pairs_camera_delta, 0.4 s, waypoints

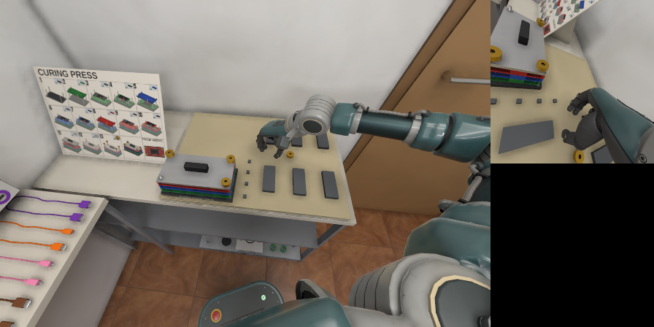R 81 -41 633, 1 60 80, -74 -53 42, 36, tips 14 21 124, 23 73 126, 7 72 125, -10 41 66, -21 39 60. Base. Head -17 53. Camera 569, 0 -60 -80

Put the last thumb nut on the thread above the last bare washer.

position x=+85 y=-11 z=+41 rotation rx=+0.1 ry=-16.0 rz=-20.6 grip=+1 thumb thumb_x=+0 thumb_y=-1 thumb_z=+0 index index_x=+0 index_y=+0 index_z=+0 ring ring_x=+0 ring_y=+0 ring_z=+0 little little_x=+0 little_y=+0 little_z=+0 | base forward=+0 left=+0 turn_left=+0.0 | head pan=+0.1 tilt=+0.0
